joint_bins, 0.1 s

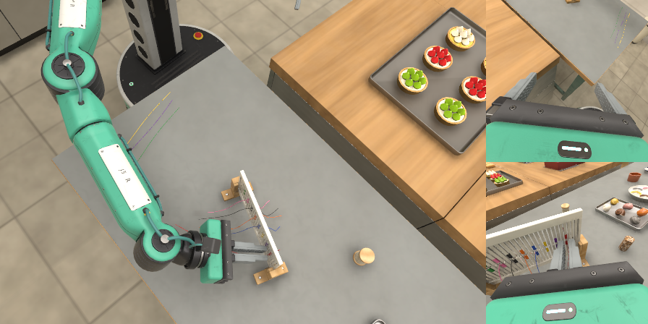R joints 87 43 -95 31 -19 58 -89, 870 -474 99, 65 65 -39, 73 -67 10, 8. L joints 58 36 -48 139 -117 80 31, 451 26 135, 39 -65 -65, -84 -55 4, 110. Torso joints 525. Camera 883 -610 828, -22 32 -92, 72 70 7

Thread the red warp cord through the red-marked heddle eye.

135 130 121 133 120 126 134 21 128 128 128 128 128 128 128 255 128
